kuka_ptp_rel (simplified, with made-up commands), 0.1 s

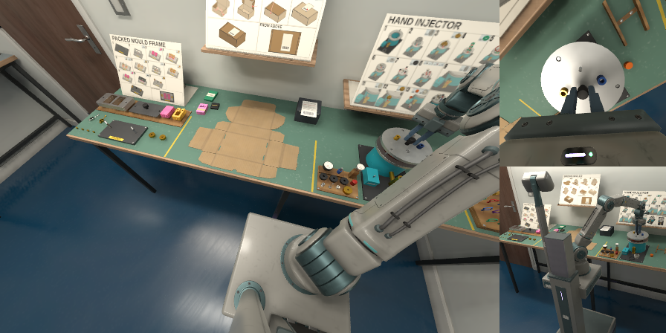R joints 39 34 11 78 -6 69 4, 549 -310 164, 0 1 -100, -54 -84 -1, 21. Torso joints 464. Base. Camera -9 167 635, 51 14 -85, 26 -97 0

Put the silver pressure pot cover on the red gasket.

PTP_REL {A1 0.01, A2 0.04, A3 -0.02, A4 0.33, A5 -0.01, A6 -0.37, A7 0.01}
GRIP(12.5)
